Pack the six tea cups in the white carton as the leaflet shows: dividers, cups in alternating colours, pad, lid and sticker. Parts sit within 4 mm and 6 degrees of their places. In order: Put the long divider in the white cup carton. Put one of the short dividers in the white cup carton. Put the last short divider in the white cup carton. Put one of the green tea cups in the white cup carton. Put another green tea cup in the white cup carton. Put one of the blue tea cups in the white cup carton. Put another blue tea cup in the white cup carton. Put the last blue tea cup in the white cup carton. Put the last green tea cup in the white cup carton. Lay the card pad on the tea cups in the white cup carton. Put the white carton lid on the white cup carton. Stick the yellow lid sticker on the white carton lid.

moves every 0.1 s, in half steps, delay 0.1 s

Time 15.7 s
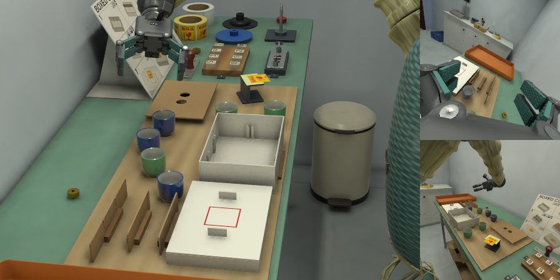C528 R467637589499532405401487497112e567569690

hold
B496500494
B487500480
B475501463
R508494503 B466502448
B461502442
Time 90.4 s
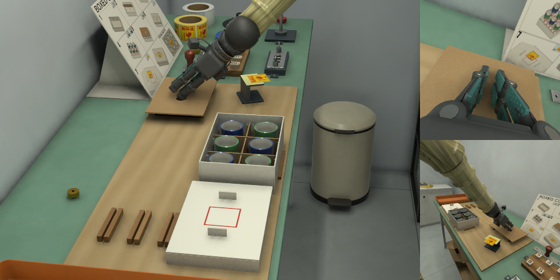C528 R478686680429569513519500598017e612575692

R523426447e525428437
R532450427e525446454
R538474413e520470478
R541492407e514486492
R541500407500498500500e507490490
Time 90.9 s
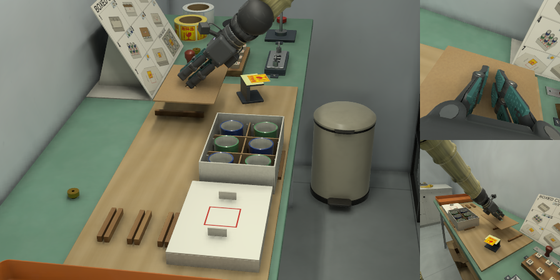C528 R486672662429569514519500598017e619560680

R541502402
R540500403
R541500404
R541502404
R541502404
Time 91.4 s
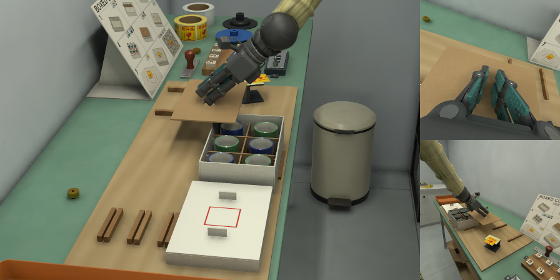C528 R498673636429569514519500598017e619557676

R541502404
R542502406e481480452
R541502407
R538502410
R534502420
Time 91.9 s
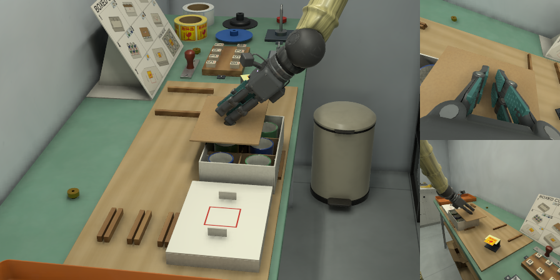C528 R509673610429569514519500598017e614552665

R526502441
R516500462
R509500478
R504500487
hold
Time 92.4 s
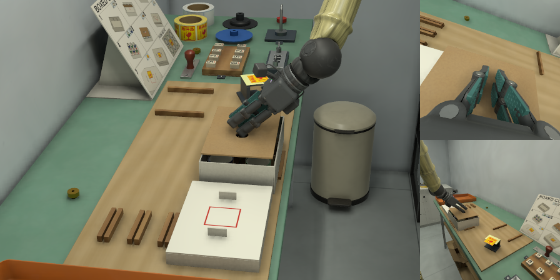C528 R514674598429569513518500598017e611550656

hold
hold
R501512501
R501524501
R499530501
R500528500
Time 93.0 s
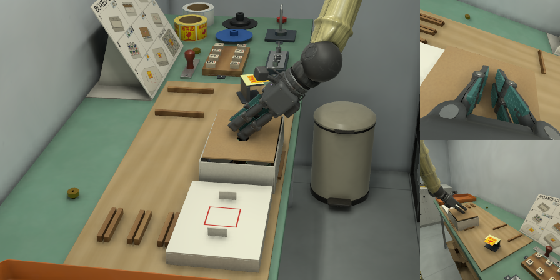C528 R515676598429569513518500598017e609551657

R501518499
R500508500499500499510e496500496
R500500500e502496493
Re501498496
hold
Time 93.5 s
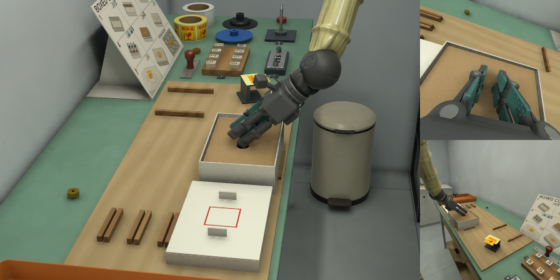C528 R515680598429570513518500598027e606553657

hold
hold
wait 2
R500474497
R499452487500500500495
R498454455
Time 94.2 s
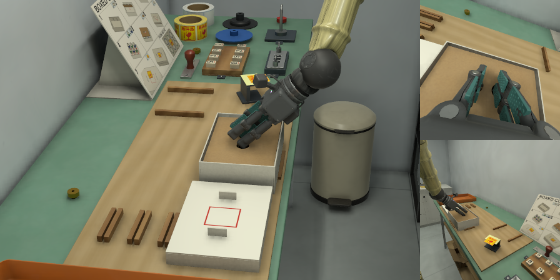C528 R514678598430570513518501598027e607552656

R494474422
R490492404501500499500
R492498402
R493500404e467498417
R492502405e470500418
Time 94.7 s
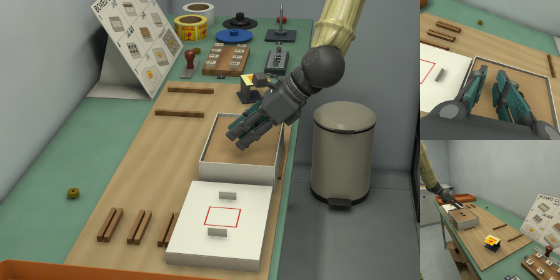C528 R513672578430570513519500598022e605547640

R493502404
R493500407
R494500422
R497502442
R499502467
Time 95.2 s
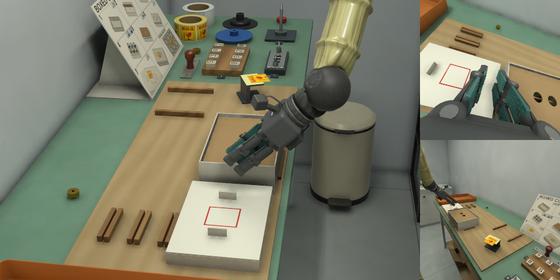C528 R511672553430570514519500598022e597548619

R499500490499500499500
hold
hold
R486518503500498500500
R470534504
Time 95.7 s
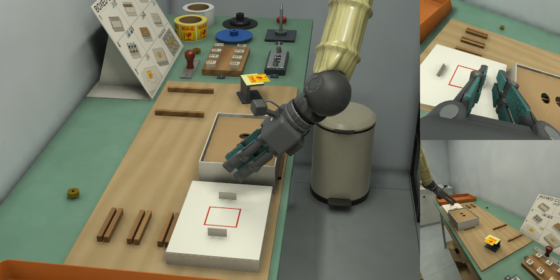C528 R511672550430571513519500598022e596549617

R467542507
R473540507e470522490
R484536504e475518488
R490532501
R497520500
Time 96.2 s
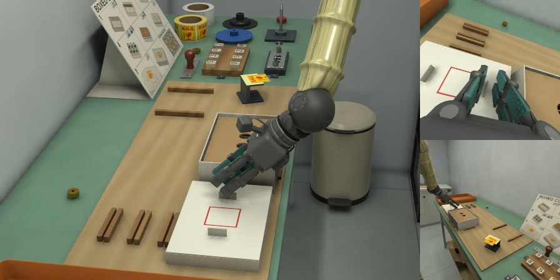C528 R504682551430571513518500598022e588555614

hold
hold
R500498500500500500478
hold
hold
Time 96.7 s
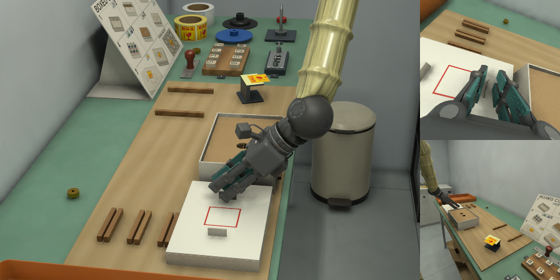C528 R503685551430571513518500598020e586556614

hold
R500494500
R500468500
R501436501
R503410509
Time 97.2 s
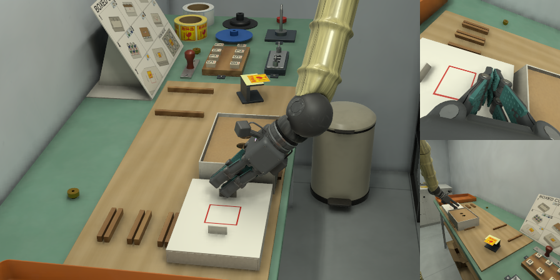C528 R503682551430571513518500598002e587555615

R504404521e564458541
R511422551e564464558
R517448581
R521480599
R521500605
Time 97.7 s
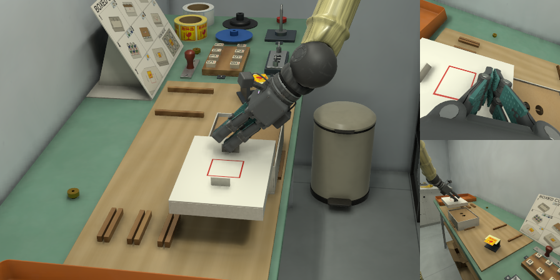C528 R506661561430571513518500598002e603545629

R522508604
R524510605
R524510605e546504576
R522510606
R523508601
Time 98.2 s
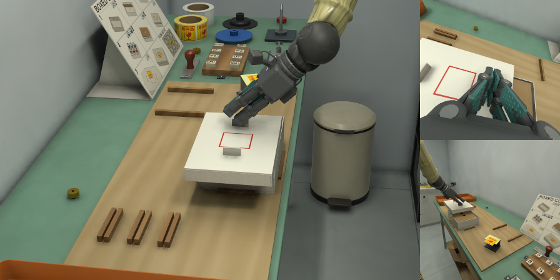C528 R512663590430570512518500598002e615546652

R520506592
R515504570
R511504543
R505502523
R503500514
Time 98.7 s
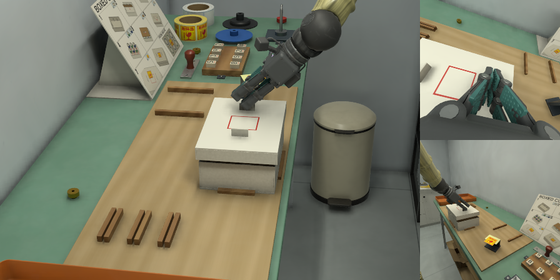C528 R517664612430571512518500598002e626549669

hold
hold
hold
hold
hold
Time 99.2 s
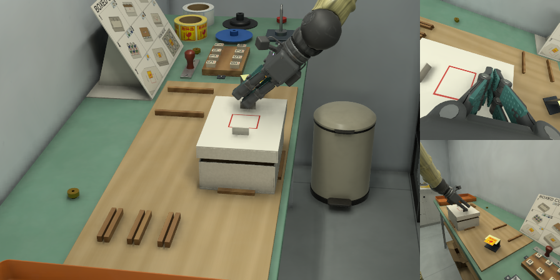C528 R517665614430571513518500598002e627550670

R500512500
R497524500
R497530500
R499532499
R501528499
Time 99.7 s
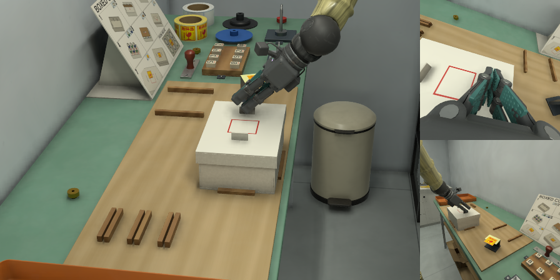C528 R517669614430571513518500598002e623552671

R501526499
R500518500
R500510500500502500514
R501502499
R501498499500500500500
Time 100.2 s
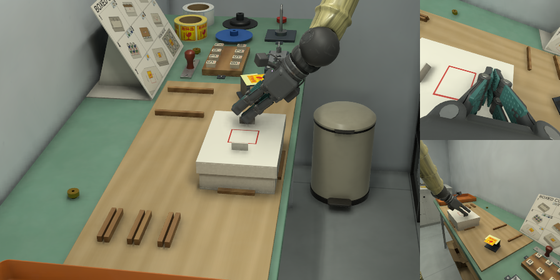C528 R517674614430571513519500598006e618555673

R500496500
hold
hold
hold
hold
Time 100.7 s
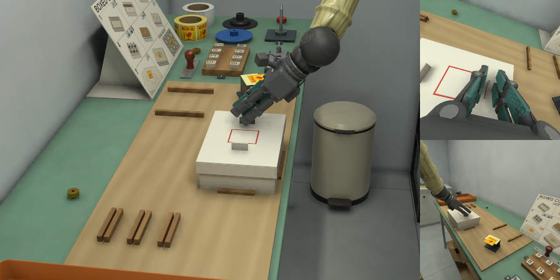C528 R517674614430571513519500598020e619555673

R501476501497504500503e519482488
R503456506497510500500e534470481
R508460514494520500500e530478485
R509480527490530498500e520488495
R512490544489534500500e520494506
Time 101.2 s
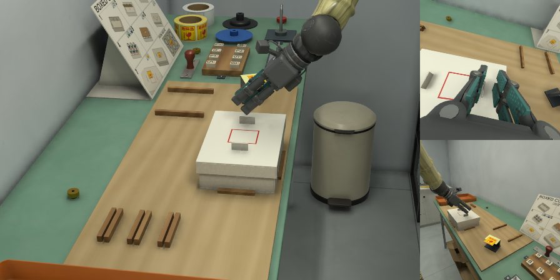C528 R518668615432571517527503596023e624551670

R519492557490534501500e525498515
R526492570491534503500e534500523
R527494580491534503500e539504529
R528498587491534506500e543506533
R533500591493534507500e545510537
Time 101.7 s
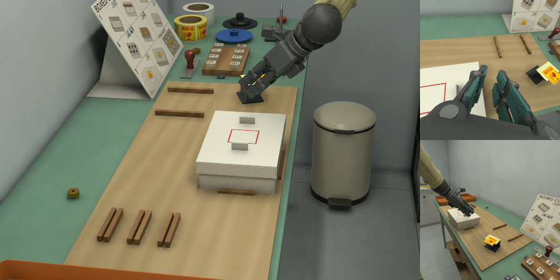C528 R524665634439573532558514581023e632551676

R534500595494534506500
R534500598494534506500
R534504595494534508500
R534508592496536510500
R531510590497536511500
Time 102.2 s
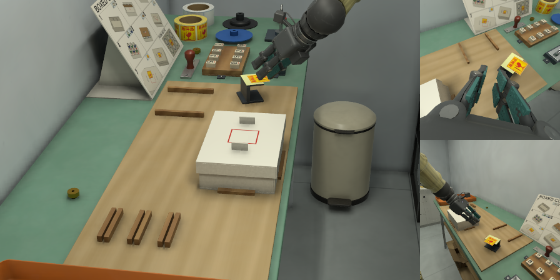C528 R533666660446571545578524557023e645555687

R527510582497534514500
R524514571497532514500
R522516560498532513500
R515518544500530514500
R509518527500528514500
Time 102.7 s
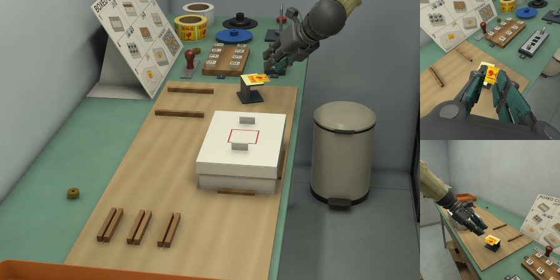C528 R540670680453567558588536530023e651561696

R507514516498520510500
R503508509500512506500
R501504504501508504500
R500504500
R500502500500502500500
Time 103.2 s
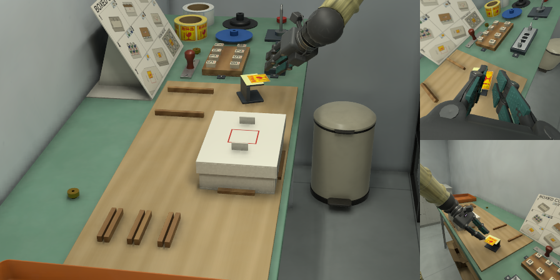C528 R541673684457563564589543517023e647563697

hold
hold
hold
R491514511
R484528524
R480534531
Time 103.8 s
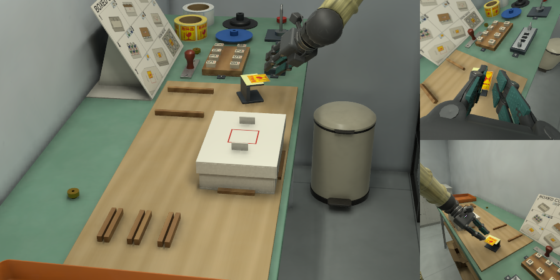C528 R541674685457564564589543517023e646564697

R483526525
R486514514
R487504507
R491496503
R497488500
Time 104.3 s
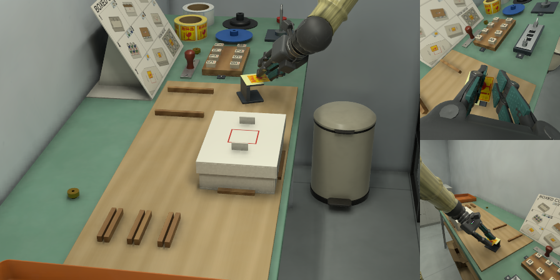C528 R536680691457564564589542517023e642568700

hold
hold
hold
R499500499501500501490
hold
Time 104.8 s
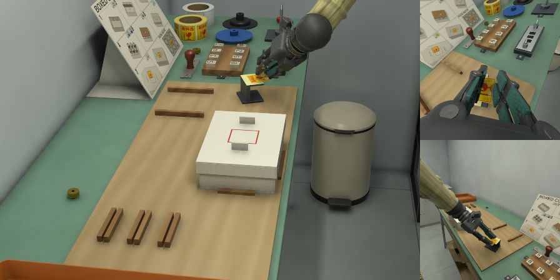C528 R536679691457564564589542517023e643567700

R497500500
hold
R500502500
R497504500e497498497
R496506501500500500487e494500497
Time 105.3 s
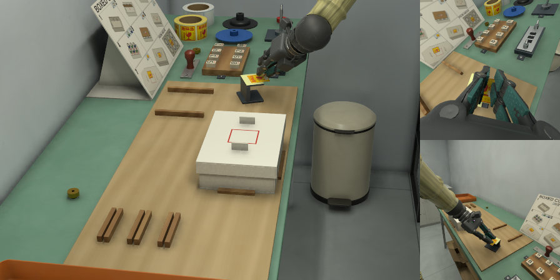C528 R536679691457563565589543517013e642567700

Re497500500
hold
hold
R499498499500500494500
R496498499502500484500
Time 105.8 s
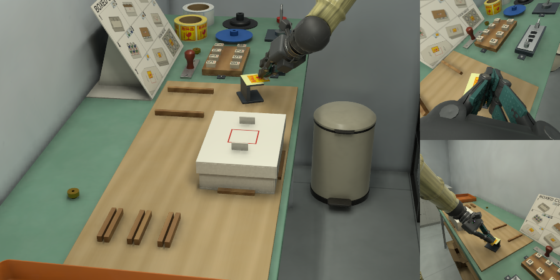C528 R535680691457563565589543517000e641568700

R494496497505500476500
R492496497508500470500
R492498497508500468500
R489498497506500466500
R489498497506500466500
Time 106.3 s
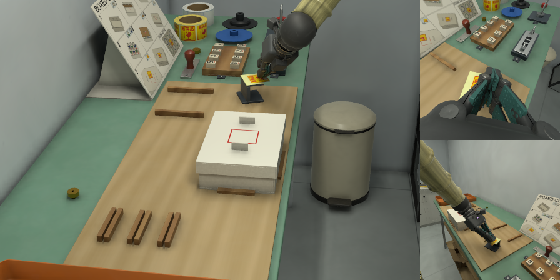C528 R534679691473569568596520518000e633562691

R489500497506500466500
R490500498506500466500
R490502498508500468500
R489502497509500466500
R489504497508500465500
